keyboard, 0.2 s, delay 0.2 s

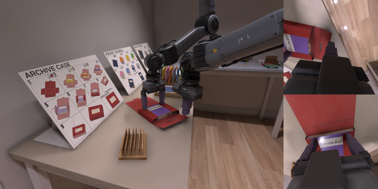R 47 332 704, 0 100 0, 85 0 53, 94. L 174 311 579, -4 100 6, 53 7 -85, 0. Base. Camera 365, -1 37 93, 100 4 0

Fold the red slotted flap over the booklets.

L> d1 f1 s3 i1
